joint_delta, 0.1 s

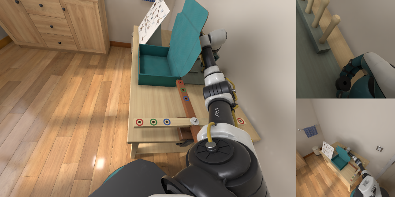R joints 49 67 55 21 -85 54, 387 -815 43, 0 0 -100, -1 -100 0, 24, tips 15 27 124, 24 66 125, 6 66 125, -9 41 57, -21 40 52. Torso joints 159. Base. Head -40 42. Camera 169 -60 435, 39 -47 -79, -62 -77 15

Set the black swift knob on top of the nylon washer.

R489559542584490431485t503525492i498486496m500488495r499500499l500501499 B500500500 E500500
